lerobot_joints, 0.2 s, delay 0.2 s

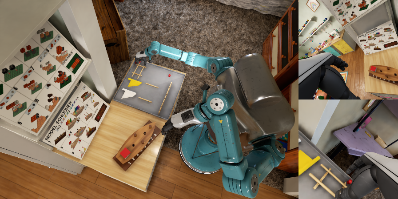R joints 12 48 24 85 33 -71 16, 448 -637 118, 1 0 -100, 80 -60 1, 33, tips 15 15 126, 16 81 127, 5 46 93. L joints 127 18 -62 89 82 -115 68, 448 71 571, 0 0 -100, -100 0 0, 96, tips 15 12 123, 21 -106 124, 4 -106 125. Torso joints 302. Base. Camera 622 282 1273, -12 -45 -88, -97 26 0
{"right_j1.pos": 11.6, "right_j2.pos": 47.8, "right_j3.pos": 23.7, "right_j4.pos": 84.6, "right_j5.pos": 32.9, "right_j6.pos": -71.3, "right_j7.pos": 16.0, "right_grip.pos": 35, "right_thumb_x.pos": 15.1, "right_thumb_y.pos": 15.0, "right_thumb_z.pos": 126.2, "right_index_x.pos": 16.0, "right_index_y.pos": 80.8, "right_index_z.pos": 127.4, "right_middle_x.pos": 5.3, "right_middle_y.pos": 46.2, "right_middle_z.pos": 93.0, "left_j1.pos": 127.5, "left_j2.pos": 17.9, "left_j3.pos": -62.2, "left_j4.pos": 88.7, "left_j5.pos": 82.3, "left_j6.pos": -115.3, "left_j7.pos": 67.6, "left_grip.pos": 100, "left_thumb_x.pos": 15.2, "left_thumb_y.pos": 12.0, "left_thumb_z.pos": 123.1, "left_index_x.pos": 21.2, "left_index_y.pos": -105.7, "left_index_z.pos": 124.2, "left_middle_x.pos": 4.1, "left_middle_y.pos": -106.2, "left_middle_z.pos": 125.3, "t1.pos": 301.9, "forward.pos": 0.0, "left.pos": 0.0, "turn_left.pos": 0.0}

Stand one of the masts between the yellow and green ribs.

{"right_j1.pos": 11.5, "right_j2.pos": 47.8, "right_j3.pos": 23.7, "right_j4.pos": 84.6, "right_j5.pos": 32.9, "right_j6.pos": -71.3, "right_j7.pos": 16.0, "right_grip.pos": 100, "right_thumb_x.pos": 15.1, "right_thumb_y.pos": -12.0, "right_thumb_z.pos": 123.6, "right_index_x.pos": 21.0, "right_index_y.pos": 106.1, "right_index_z.pos": 124.3, "right_middle_x.pos": 3.7, "right_middle_y.pos": 104.0, "right_middle_z.pos": 125.8, "left_j1.pos": 127.5, "left_j2.pos": 17.9, "left_j3.pos": -62.2, "left_j4.pos": 88.8, "left_j5.pos": 82.3, "left_j6.pos": -115.3, "left_j7.pos": 67.6, "left_grip.pos": 100, "left_thumb_x.pos": 15.2, "left_thumb_y.pos": 12.0, "left_thumb_z.pos": 123.1, "left_index_x.pos": 21.2, "left_index_y.pos": -105.7, "left_index_z.pos": 124.2, "left_middle_x.pos": 4.1, "left_middle_y.pos": -106.2, "left_middle_z.pos": 125.3, "t1.pos": 301.9, "forward.pos": 0.0, "left.pos": 0.0, "turn_left.pos": 0.0}
